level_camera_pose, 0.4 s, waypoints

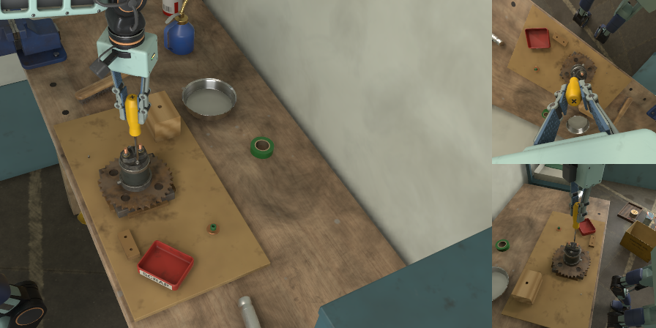R -160 835 842, 0 100 -1, -97 0 23, 26. Camera 1125, 6 76 65, 100 -8 0
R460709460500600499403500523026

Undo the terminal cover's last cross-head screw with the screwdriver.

R460711460500600499400500504000
